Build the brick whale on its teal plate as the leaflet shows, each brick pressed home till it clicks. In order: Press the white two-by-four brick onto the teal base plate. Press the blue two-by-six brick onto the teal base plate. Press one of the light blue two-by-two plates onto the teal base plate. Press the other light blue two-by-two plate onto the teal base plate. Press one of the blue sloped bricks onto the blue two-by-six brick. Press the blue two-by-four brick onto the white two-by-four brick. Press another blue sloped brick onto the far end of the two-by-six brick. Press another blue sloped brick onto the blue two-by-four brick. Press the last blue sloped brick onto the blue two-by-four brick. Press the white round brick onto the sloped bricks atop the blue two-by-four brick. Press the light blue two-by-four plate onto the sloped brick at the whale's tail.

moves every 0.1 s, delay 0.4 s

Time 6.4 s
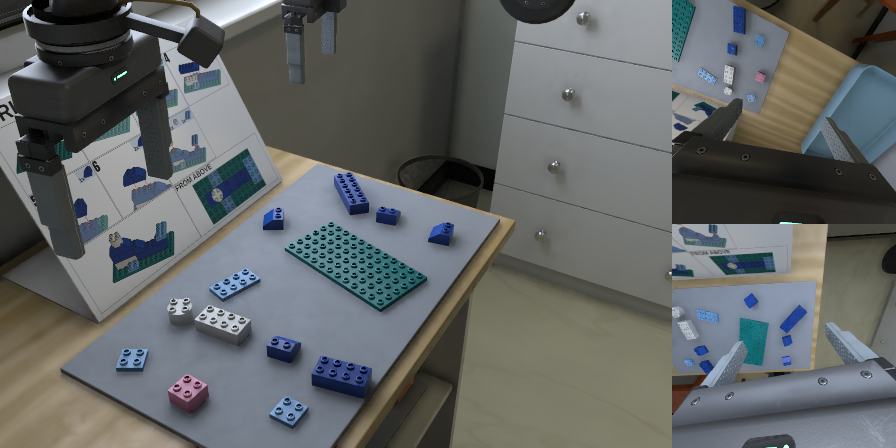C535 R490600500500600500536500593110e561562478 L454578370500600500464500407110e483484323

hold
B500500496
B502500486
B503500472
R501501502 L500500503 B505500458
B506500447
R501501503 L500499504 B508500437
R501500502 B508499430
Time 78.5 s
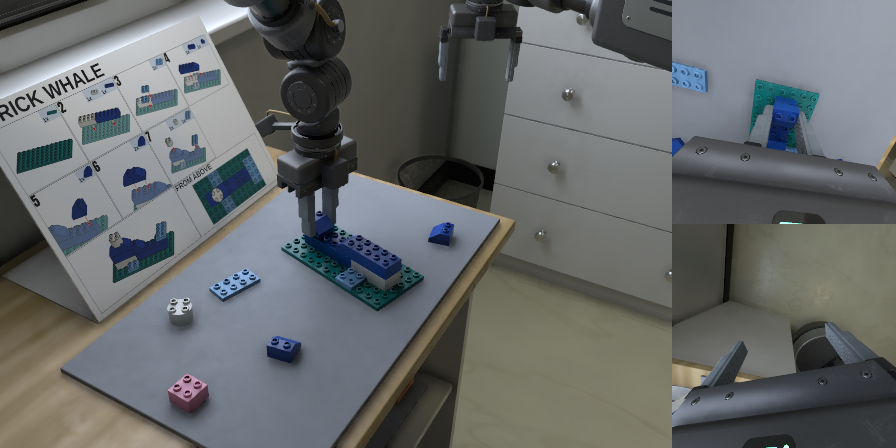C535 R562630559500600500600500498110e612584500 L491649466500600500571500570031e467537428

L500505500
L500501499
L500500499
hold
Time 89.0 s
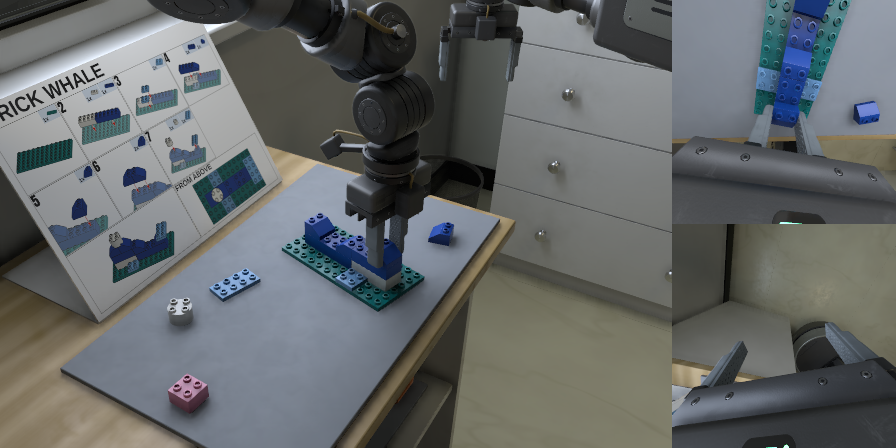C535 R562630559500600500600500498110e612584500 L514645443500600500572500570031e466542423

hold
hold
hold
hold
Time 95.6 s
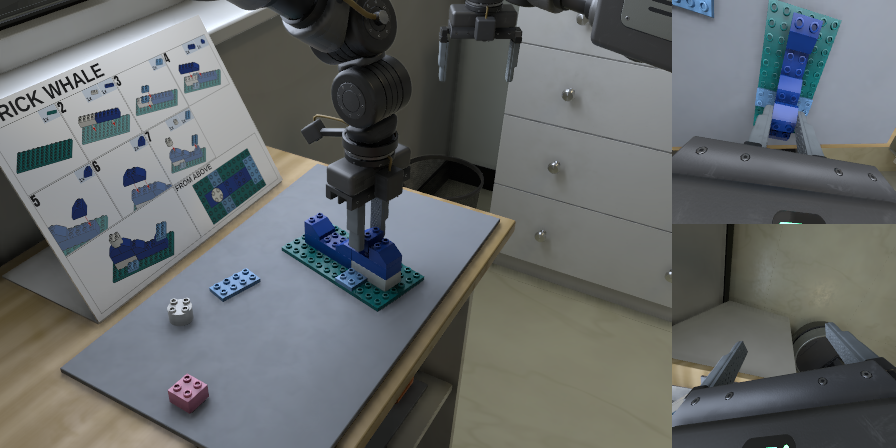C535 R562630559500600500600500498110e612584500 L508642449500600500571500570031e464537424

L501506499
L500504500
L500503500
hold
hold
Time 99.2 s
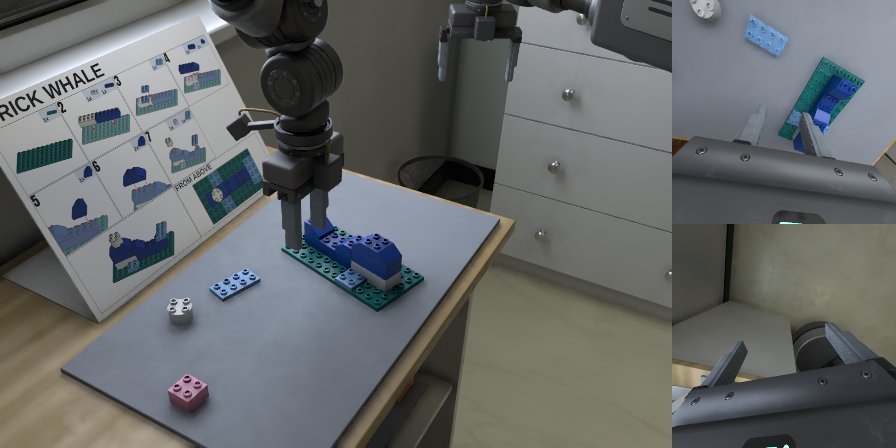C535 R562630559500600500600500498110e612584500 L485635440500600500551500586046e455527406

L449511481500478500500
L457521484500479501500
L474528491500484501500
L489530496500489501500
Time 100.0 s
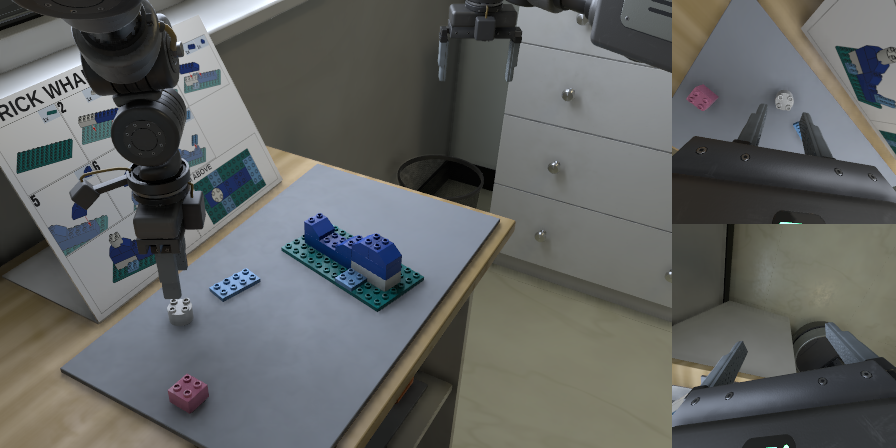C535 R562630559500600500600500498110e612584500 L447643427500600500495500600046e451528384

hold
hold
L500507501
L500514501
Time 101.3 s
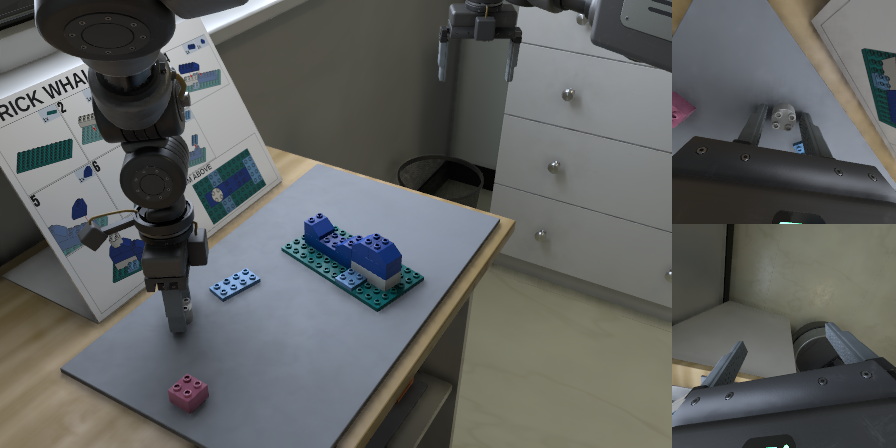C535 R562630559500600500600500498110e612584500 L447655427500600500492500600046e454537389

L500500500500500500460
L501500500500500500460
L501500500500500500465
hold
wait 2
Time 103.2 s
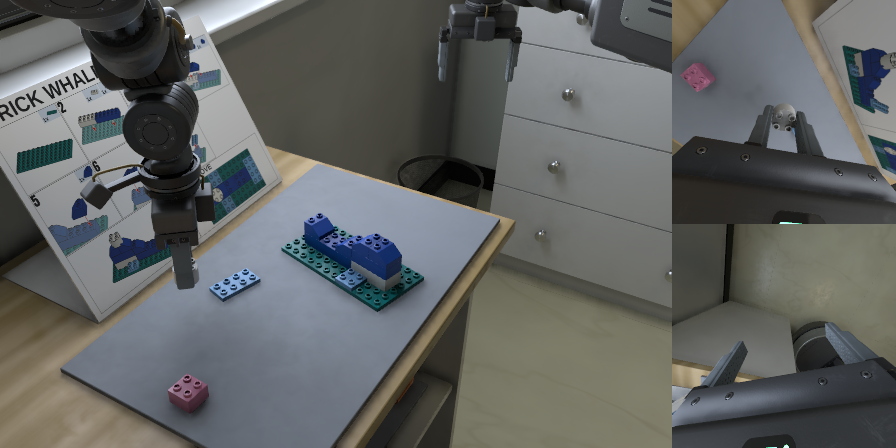C535 R562630559500600500600500498110e612584500 L452638428500600500479500598030e451527383

L559500518500484499500
L560500517500484500500
L559501518500484500500e516515550
L555503517499485500500e519515550
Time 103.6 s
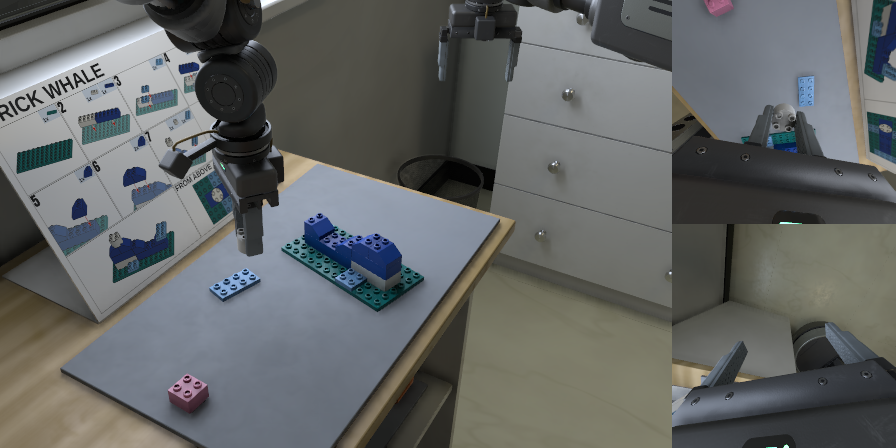C535 R562630559500600500600500498110e612583500 L473632435499600500458500591030e451527390

L544506514499488499500e519515540
L533509510500493499500e516514528
L518511504
L507510501500499500500
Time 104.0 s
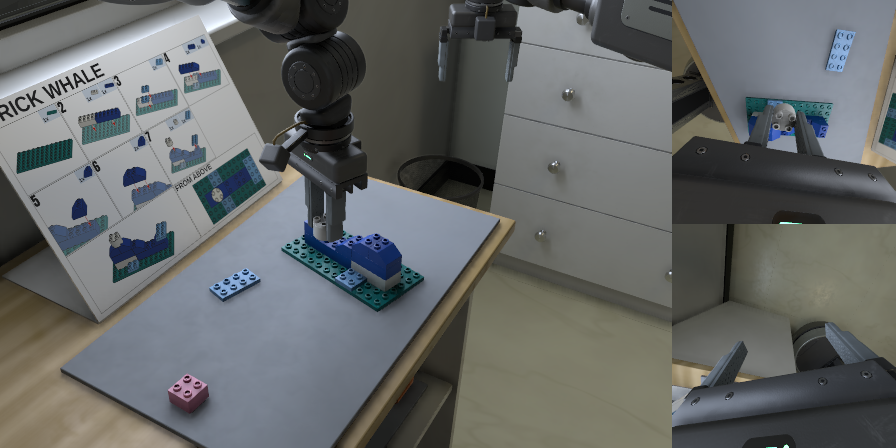C535 R562630559500600500600500498110e612584500 L497632442500600500439500579030e456533407

L500506500500499500500
L499503500
hold
hold
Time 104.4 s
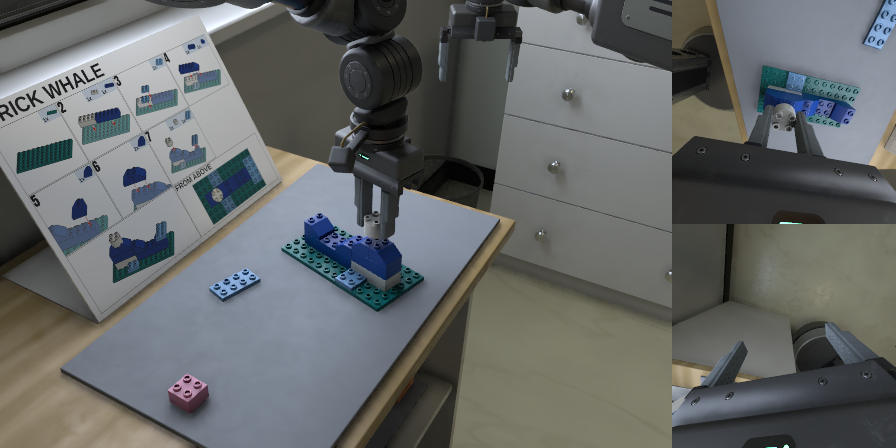C535 R562630559500600500600500498110e612584500 L511635446500600500431500572030e463538420

hold
L501502500
L501504500
L500505500
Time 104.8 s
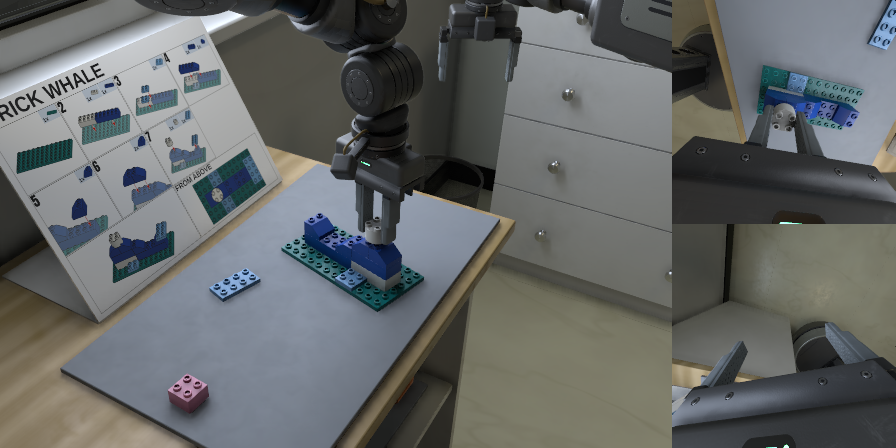C535 R562630559500600500600500498110e612584500 L511637446500600500430500571030e463540420

L500505500
hold
hold
hold
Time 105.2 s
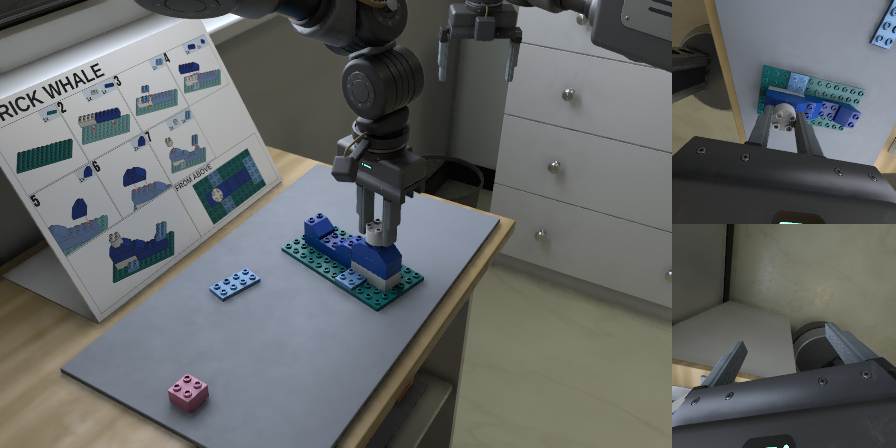C535 R562630559500600500600500498110e612584500 L511638446500600500430500571030e463540420

L500506500
L500509500
L500510500
L500510500
L500511500
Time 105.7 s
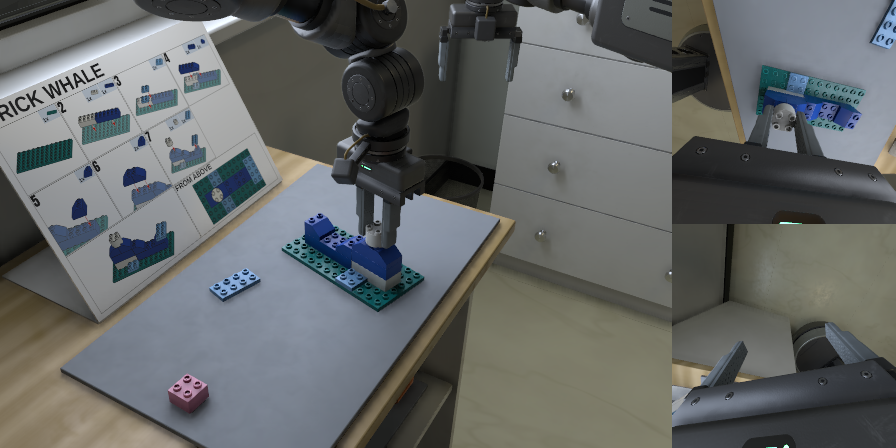C535 R562630559500600500600500498110e612584500 L511639446500600500430500572030e463541420

L500510500
L500506500
L500501500
L500500500
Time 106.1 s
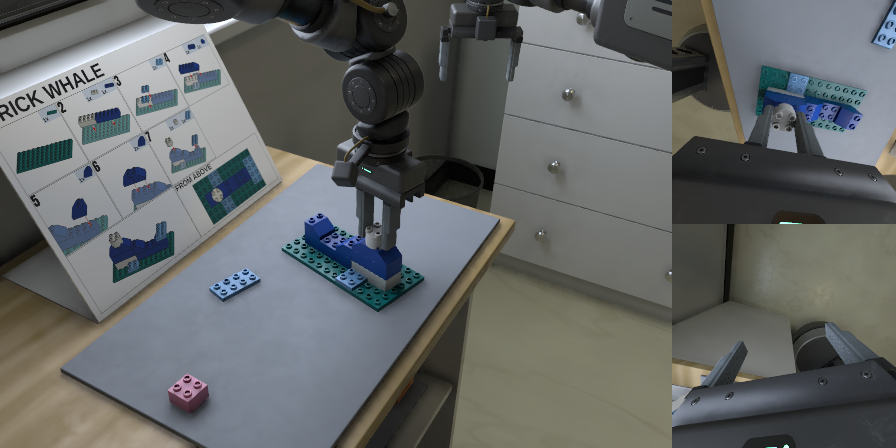C535 R562630559500600500600500498110e612583500 L511639446500600500430500571030e464541419

hold
hold
hold
L500500499500500500516
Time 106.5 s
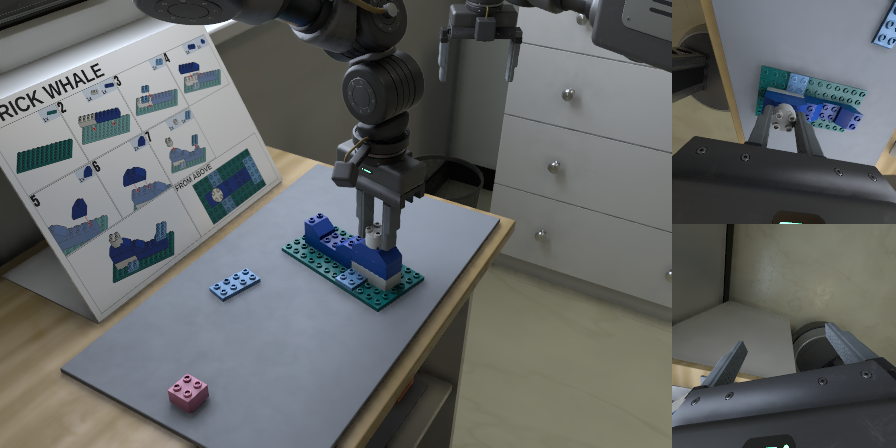C535 R562630559500600500600500498110e612584500 L511640446500600500430500572030e464542419

hold
hold
hold
hold
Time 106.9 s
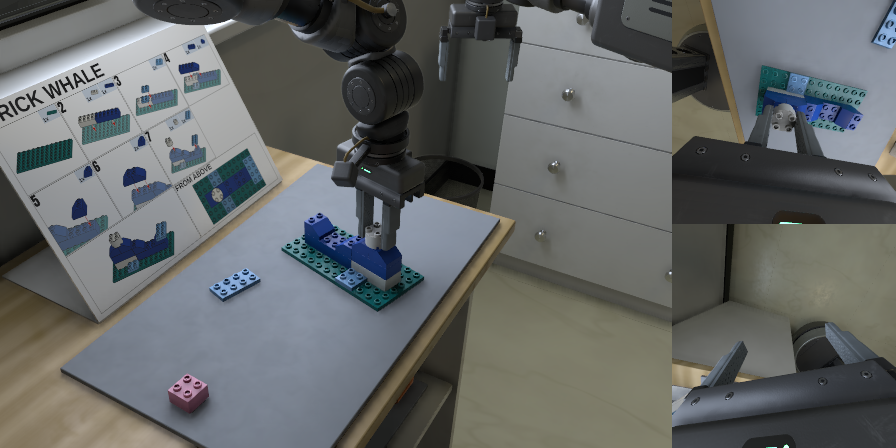C535 R562630559500600500600500498110e612584500 L511640446500600500430500571030e464542419

hold
hold
hold
L500491500
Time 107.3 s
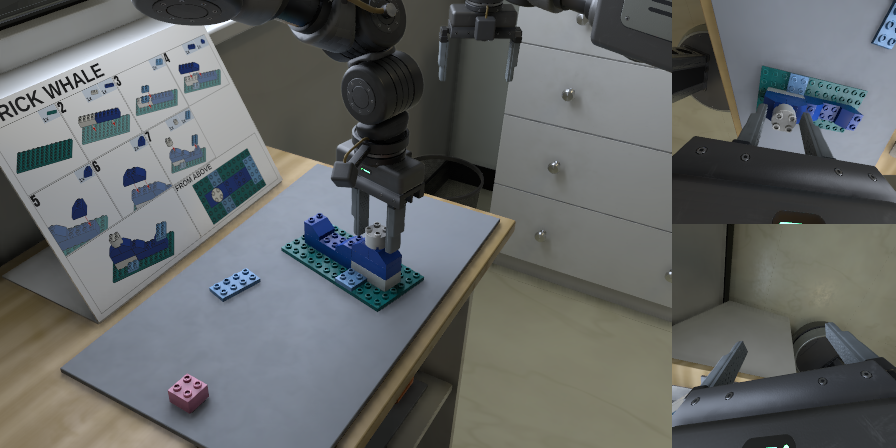C535 R562630559500600500600500498110e612584500 L511640446500600500430500571046e464542419

L498482500
L484475500
L467475498500501500500
L451483496
L444493495500501500500e482480462
L440499495e486484464
L441500496500501500500e489486468
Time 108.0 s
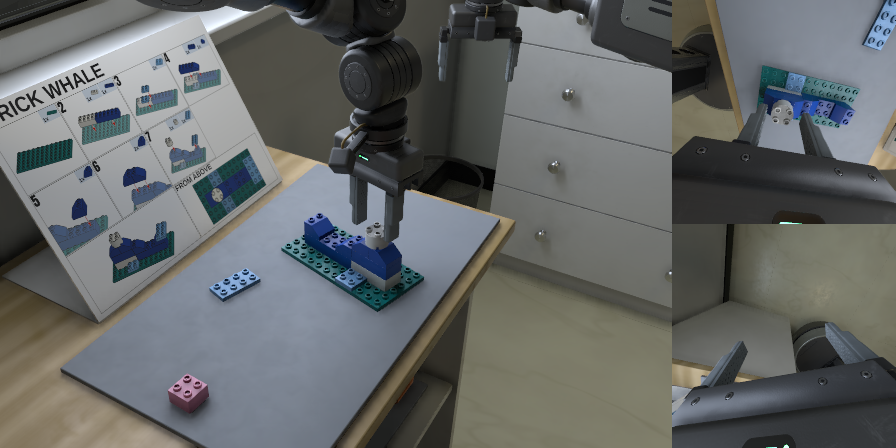C535 R562630559500600500600500498110e612584500 L509634446500600500430500571046e462537418

L442504496500501500500
L446511496
L456525496500501501500
L470538497
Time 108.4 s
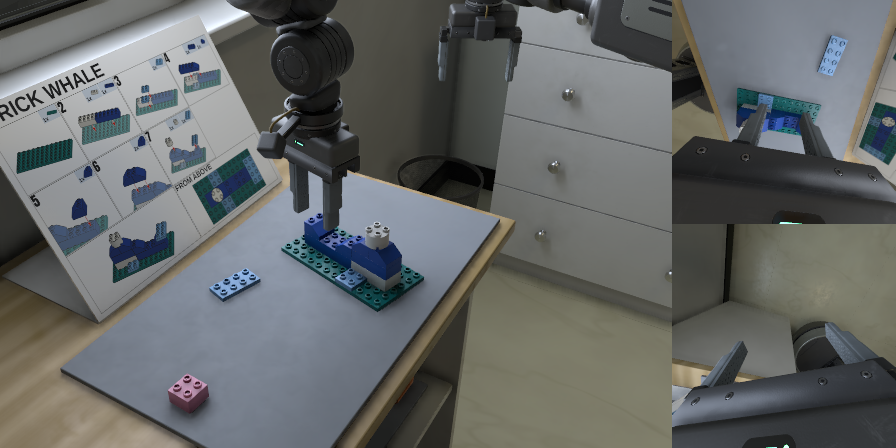C535 R562630559500600500600500498110e612583500 L488629444500600500431500572046e454529404

L486539499500501500500
L495532500
L500520500
L501513500
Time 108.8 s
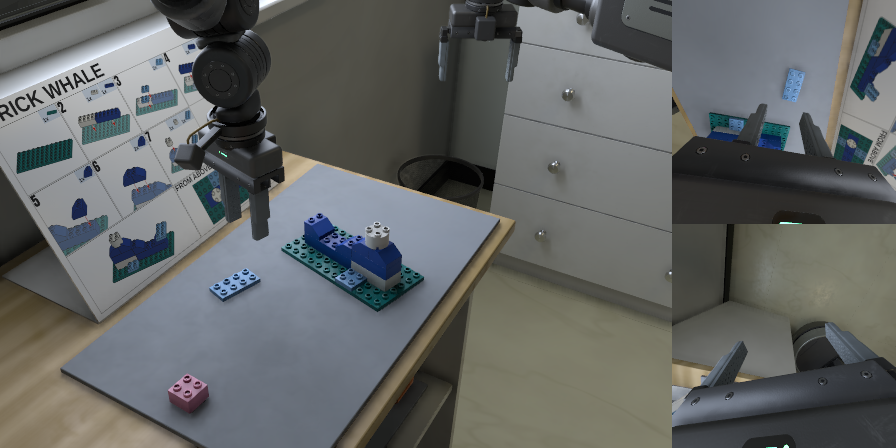C535 R562630559500600500600500498110e612584500 L466634443500600500432500573046e452528396

L501506500
L501503500
hold
hold
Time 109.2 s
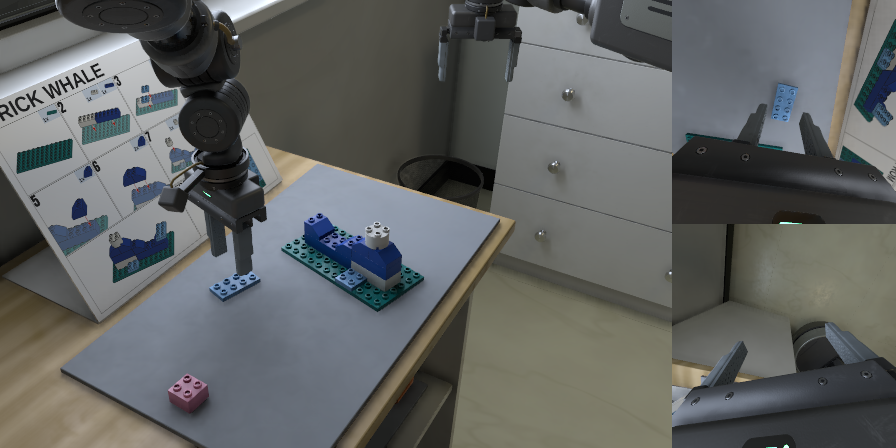C535 R562630559500600500600500498110e612584500 L462647443501600499432501574046e455536398

hold
hold
L500508500
L500515500
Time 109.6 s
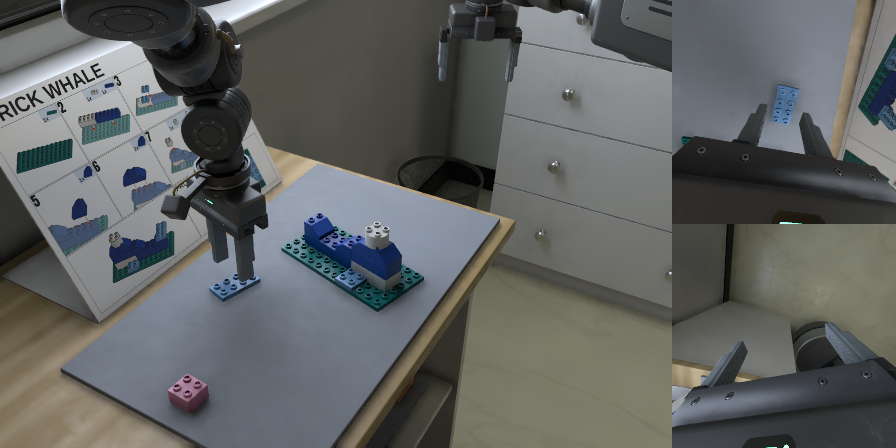C535 R562630559500600500600500498110e612583500 L463649443500600500432500574046e455537398

L500518500e504508507
L500514501
L500509500
L501505499
L500502500
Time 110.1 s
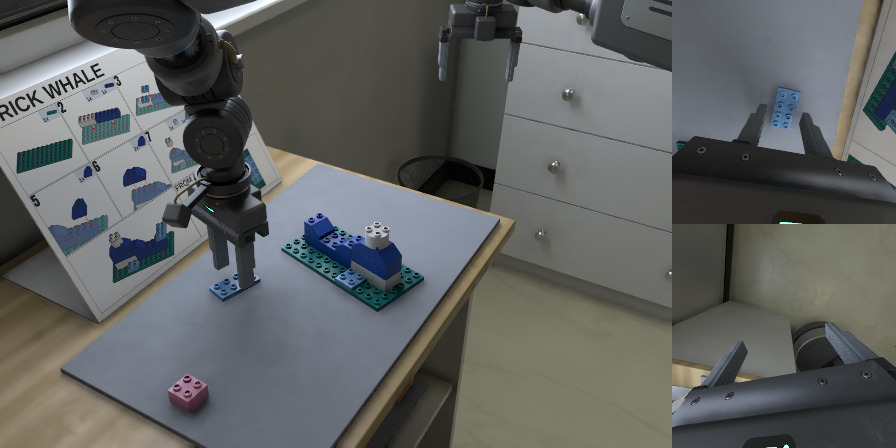C535 R562630559500600500600500498110e612584500 L463652443500600500432500574046e456539399

hold
hold
hold
L500500500500500500460
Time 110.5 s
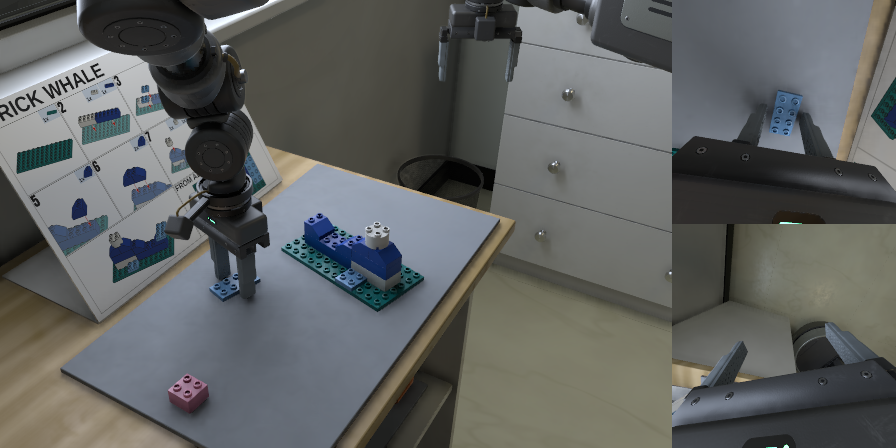C535 R562630559500600500600500498110e612584500 L463656443500600500432501574046e457541401

L500500500500500500460
L500500500500500500460
L501500500500500500462
hold
hold
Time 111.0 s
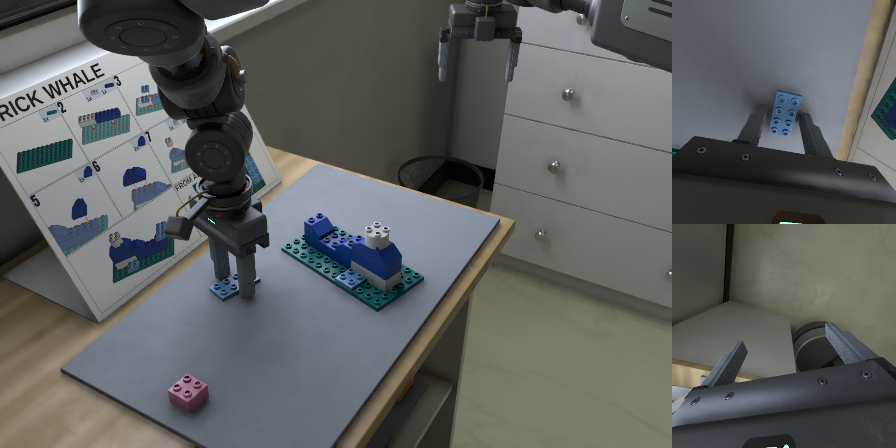C535 R562630559500600500600500498110e612584500 L463656443500600500432500574045e457542401

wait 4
L500491500
L501482501
L505468505
L511461510500499500500
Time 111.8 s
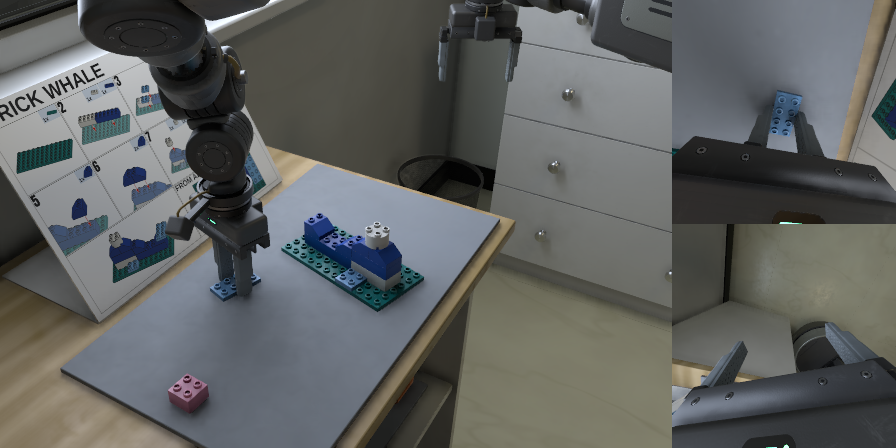C535 R562630559500600500600500498110e612584500 L463656443500600500432500574031e457542401

L520463521
L529472530500499500500
L536484537499499500500e510496539
L538494539e514502542
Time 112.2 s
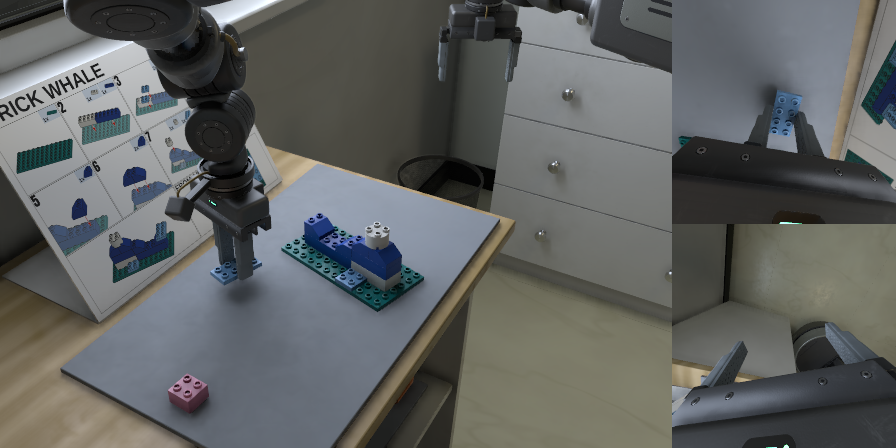C535 R562630559500600500600500498110e612584500 L464647444500600500432500574031e455538399

L536501537500499500500e517506542
L533505533500499500500
L524508524500499500500
L516510515
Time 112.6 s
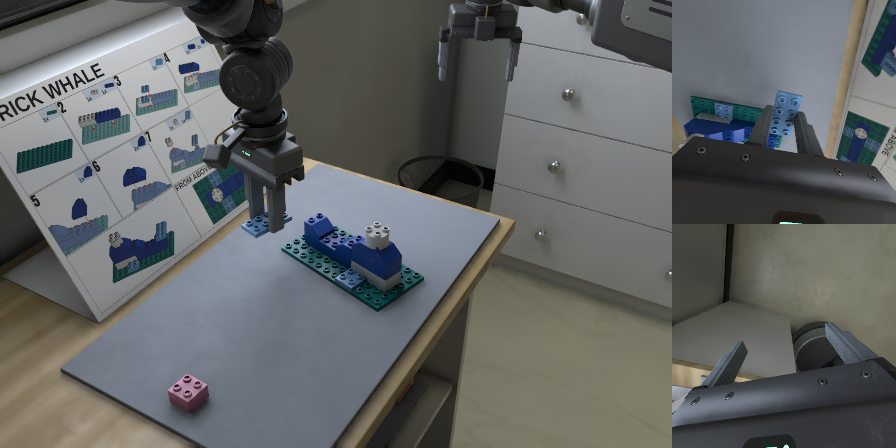C535 R562630559500600500600500498110e612584500 L476638456500600500431500572031e456533407

L508510508
L503508503
hold
L500502500
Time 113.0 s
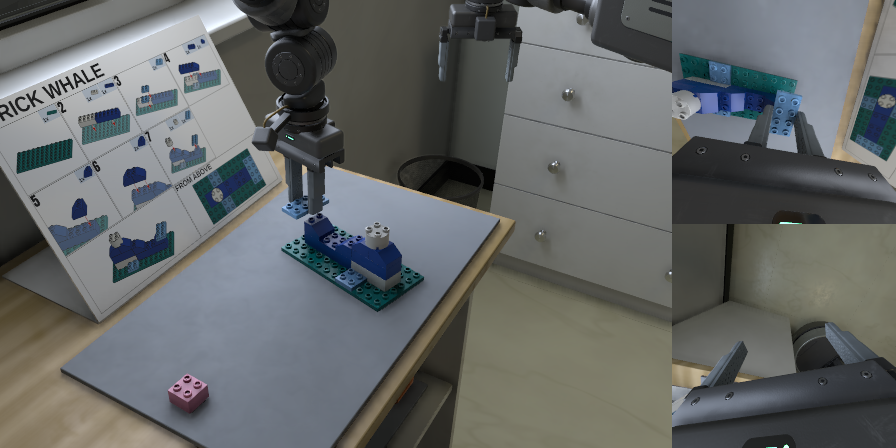C535 R562630559500600500600500498110e612584500 L487640467500600499430500572031e463536422

hold
hold
hold
L500502499
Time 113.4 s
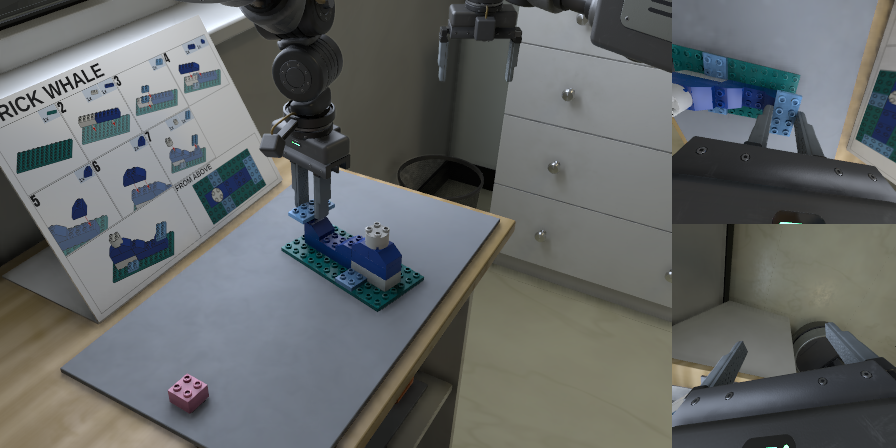C535 R562630559500600500600500498110e612584500 L489643469500600500430500572031e465539424

L500503499
L500505500
L500504500
L500503500
hold
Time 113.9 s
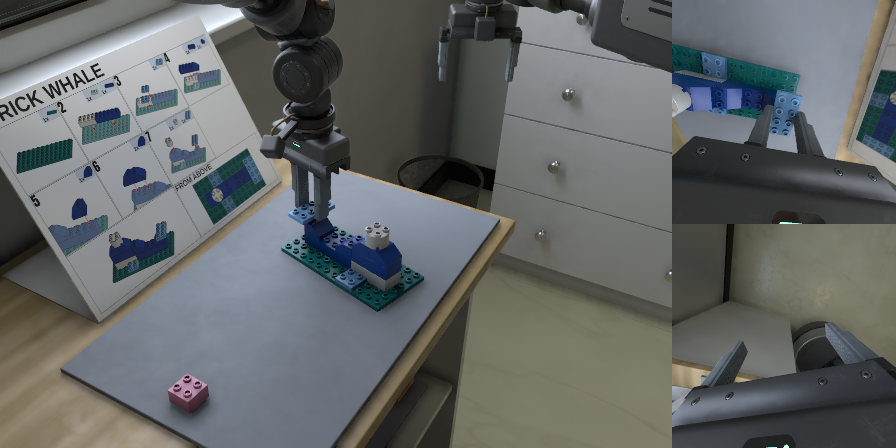C535 R562630559500600500600500498110e612584500 L489643469500600500430500572031e465539424

hold
L500504500501500501500
L500505500
L500506500
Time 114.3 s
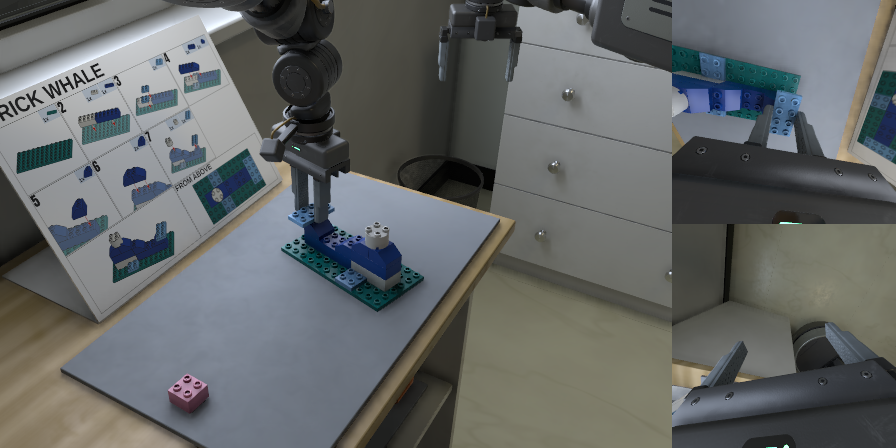C535 R562630559500600500600500498110e612584500 L488644469500600500430500572031e466540425

L500505500
L500505500
hold
L500503500
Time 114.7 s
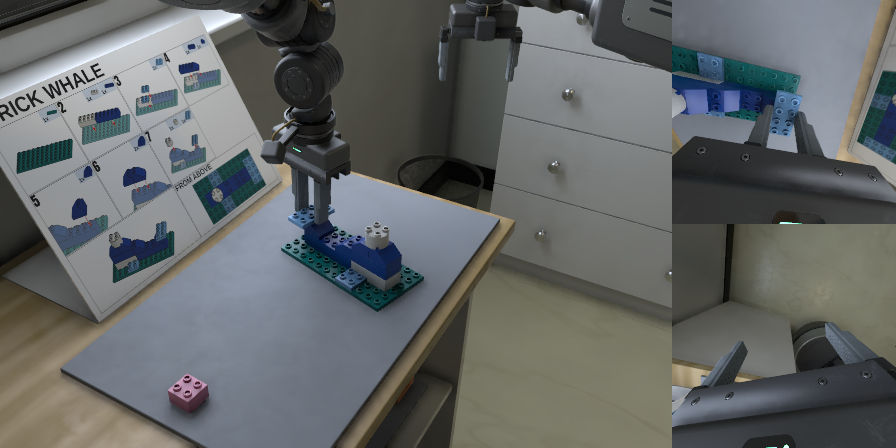C535 R562630559500600500600500498110e612584500 L488645469499600501430499571031e466540424

L500501500
L500500500
hold
hold
L500500500500500500515
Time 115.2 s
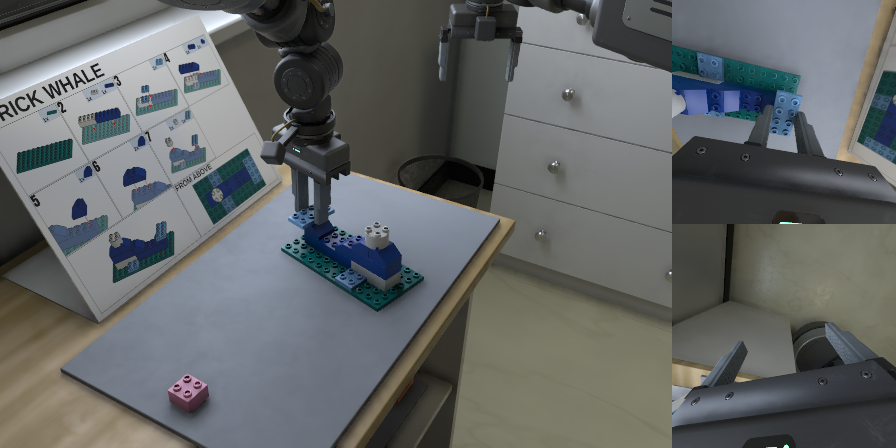C535 R562630559500600500600500498110e612584500 L488645469499600501430499572031e466540424

hold
hold
hold
hold
hold
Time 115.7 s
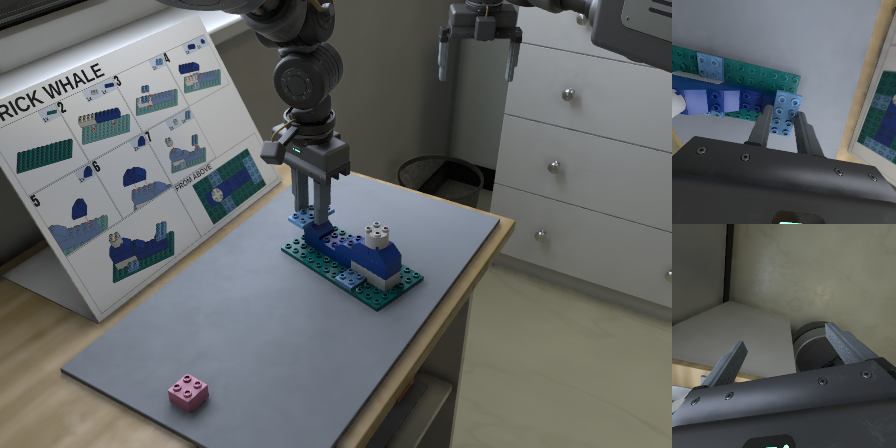C535 R562630559500600500600500498110e612584500 L488645469499600501430499572036e466540424

L500490499
L501478499
L501461499
L502450497e489468496
L505444492e488462494
